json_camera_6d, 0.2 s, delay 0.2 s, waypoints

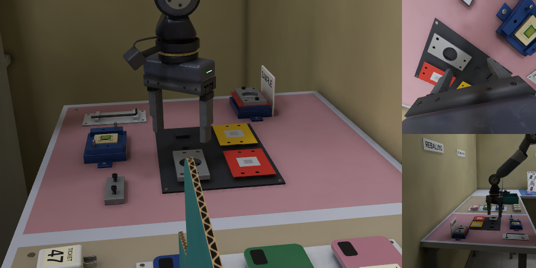R -33 -8 855, 2 92 38, -85 -18 49, 84. Camera 368, -2 -93 -37
{"arm": {"position": [-0.033, -0.008, 0.855], "rotation": [-0.526, 0.335, -0.782, -0.850, -0.183, 0.493], "gripper": 0.084}}

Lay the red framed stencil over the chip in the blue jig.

{"arm": {"position": [0.056, 0.005, 0.827], "rotation": [0.036, 0.374, -0.927, -0.999, 0.038, -0.024], "gripper": 0.084}}
